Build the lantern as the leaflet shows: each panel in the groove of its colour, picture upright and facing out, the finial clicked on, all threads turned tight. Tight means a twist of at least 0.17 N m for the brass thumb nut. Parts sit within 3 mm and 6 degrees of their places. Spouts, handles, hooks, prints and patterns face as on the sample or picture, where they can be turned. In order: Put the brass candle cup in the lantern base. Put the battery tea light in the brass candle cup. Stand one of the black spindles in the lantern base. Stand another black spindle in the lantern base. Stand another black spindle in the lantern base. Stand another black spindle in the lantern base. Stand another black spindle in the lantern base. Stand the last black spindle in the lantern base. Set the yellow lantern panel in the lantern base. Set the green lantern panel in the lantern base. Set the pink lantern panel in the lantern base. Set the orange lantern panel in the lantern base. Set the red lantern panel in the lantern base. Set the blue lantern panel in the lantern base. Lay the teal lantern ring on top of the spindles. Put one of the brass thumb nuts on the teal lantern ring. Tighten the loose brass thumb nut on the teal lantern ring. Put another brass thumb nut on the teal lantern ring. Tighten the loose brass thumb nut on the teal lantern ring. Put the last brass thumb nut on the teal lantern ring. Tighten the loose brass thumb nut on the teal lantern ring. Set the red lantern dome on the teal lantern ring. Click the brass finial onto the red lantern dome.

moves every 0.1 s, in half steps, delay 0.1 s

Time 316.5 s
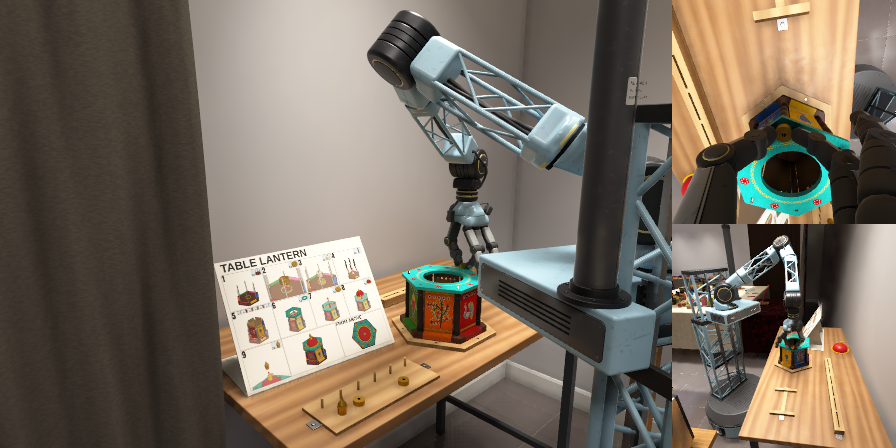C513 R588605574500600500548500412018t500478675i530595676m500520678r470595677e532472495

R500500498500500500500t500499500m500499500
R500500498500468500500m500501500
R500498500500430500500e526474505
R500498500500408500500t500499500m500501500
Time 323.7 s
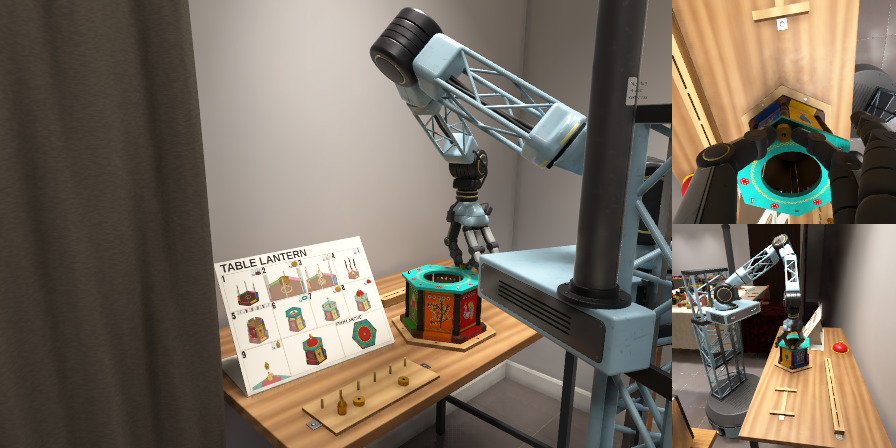C513 R588605574500600500548500412018t500478675i530595676m500520678r470603673e533471496

R500502498500502500500t500503499m500495498r500502499
R500502498500500500500t500499500i500500499m500500501r500501500
R498500498500468500500i500500499m500501500
R498498500500430500500
R500496500500408500500t500499500i500501500m500501500r500499500e535462507
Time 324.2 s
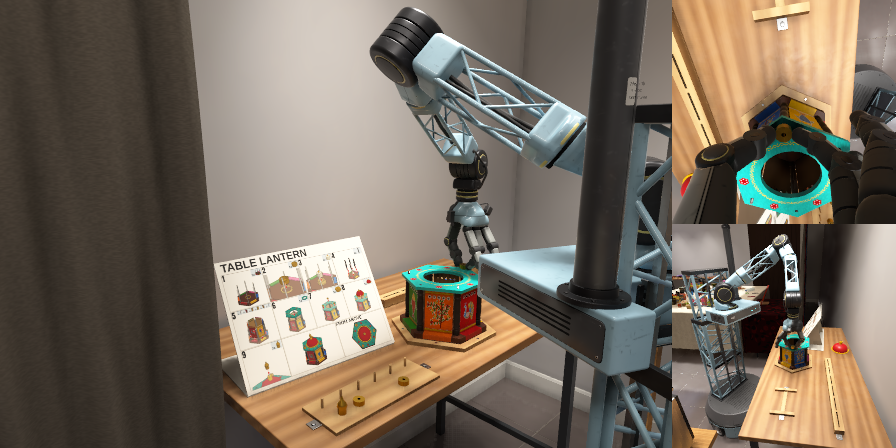C513 R588605574500600500553500415020t500477676i530594676m500521678r470603673e534470496

R502498500500404500500t500498500i500504499m500502500r500502499
R500498500500404500500t500496500m500504500r500503498e537464509
R502498500500402500500t500496500m500504499
R502498500500400500500t500497500i500504498r500503498
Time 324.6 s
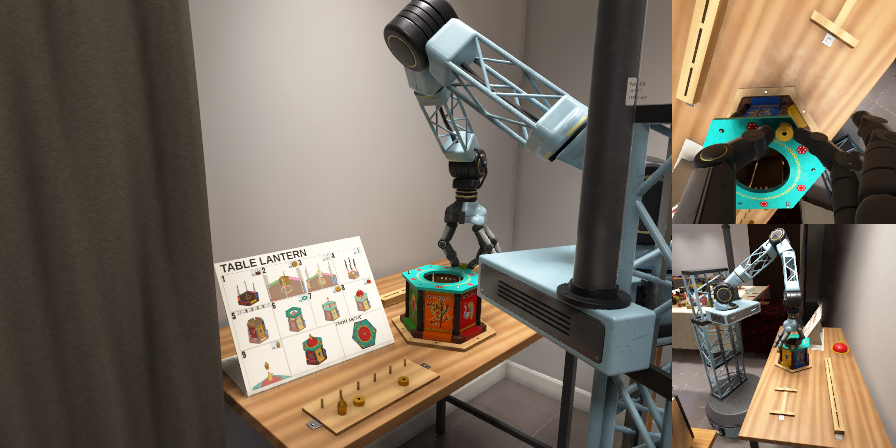C513 R588605574500600500594500465025t500475676i530598674m500523678r470606672e542462498

R500500500500400500500i500514492m500501500r500507495e545464510
R500500500500402500500i500519488r500515490
R500500500500402500500i500519487r500511492
R500498500500400500500i500512491r500517487e551466511
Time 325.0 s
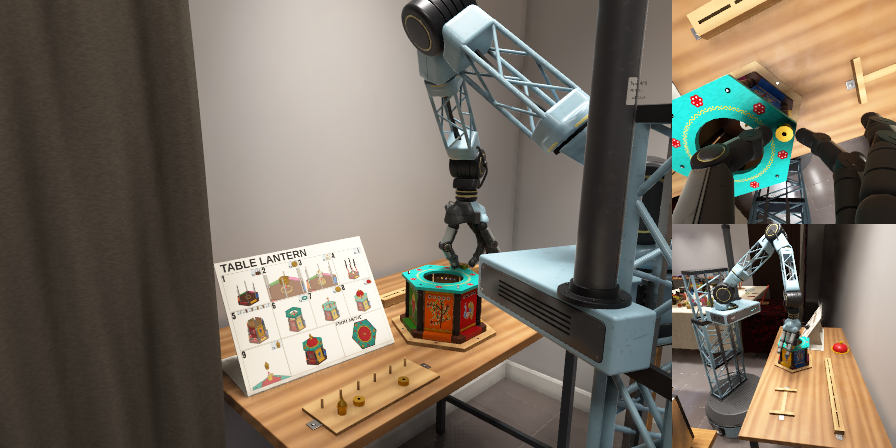C513 R588605574501600500594500533030t500472676i530610668m500526678r470607671e551455500

R502498500500396500500i500508494
R500500498500394500500i500505496e551472513
R500500500500394500500
R500500500500392500500r500503497
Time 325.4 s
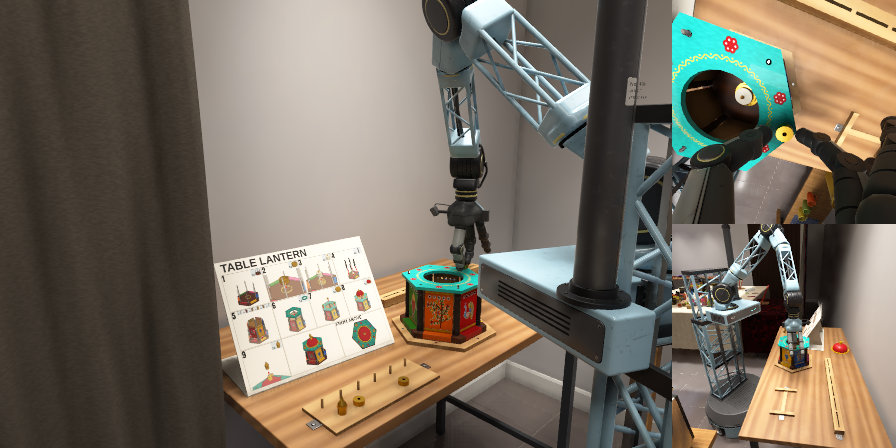C513 R588605574501600500549500587030t500472676i530623658m500526678r470622660e561449502

R500498500500392500500i500501499
R502498500500392500500e555478513
R502500500500392500500r500503497
R500500500500392500500
